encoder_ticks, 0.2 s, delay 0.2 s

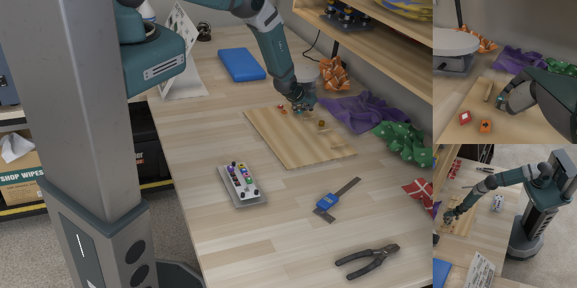R joints 12 98 53 -16 40, 735 -112 23, 31 33 -89, 73 -69 0, 4, tips 16 32 124, 16 59 125, 7 43 72. Torso joints 860. Base. Camera -430 -616 761, 64 49 -59, 62 -79 2
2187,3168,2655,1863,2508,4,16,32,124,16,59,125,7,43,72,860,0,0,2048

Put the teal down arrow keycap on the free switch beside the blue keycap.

2189,3184,2671,1780,2603,0,15,39,123,17,54,124,7,43,69,860,0,0,2048
